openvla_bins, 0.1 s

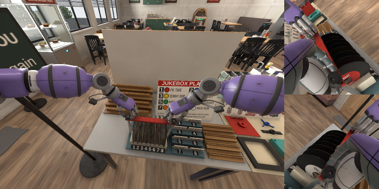R 164 132 482, 1 74 67, -100 5 -5, 25, tips 15 26 124, 21 67 126, 4 67 125, -12 61 122. L -75 114 502, 0 74 68, -98 -13 14, 25, tips 17 -26 124, 22 -66 125, 4 -66 125, -12 -61 122. Base. Head 6 42. Camera 638, 0 -74 -67

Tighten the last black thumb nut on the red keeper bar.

128 128 128 127 151 149 29 128 128 128 128 128 128 128 128 128 128 128 128 128 128 128 127 151 149 27 128 128 128 128 128 128 128 128 128 128 128 128 128 128 128 128 128
